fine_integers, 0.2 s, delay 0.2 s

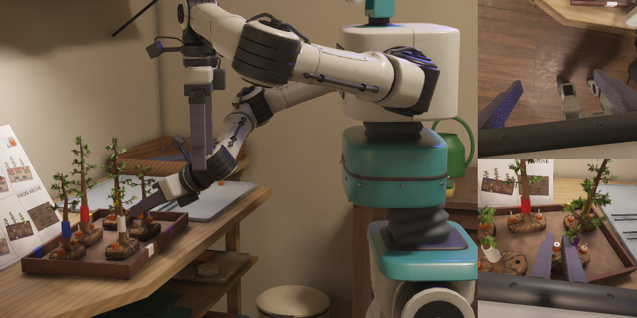R 587 -137 87, 75 -44 -50, -51 -86 0, 14. L 408 165 271, 0 0 -100, 0 -100 0, 128. Base. Camera 260 1597 559, 6 -98 -20, -100 -5 -2
58692,-13747,8734,24263,-6568,13978,1438,40804,16540,27125,31412,24,18,12800,0,0,0

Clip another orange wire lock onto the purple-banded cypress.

58730,-13760,7846,24268,-6568,13977,0,40802,16530,27130,31413,22,19,12800,-2,-1,0
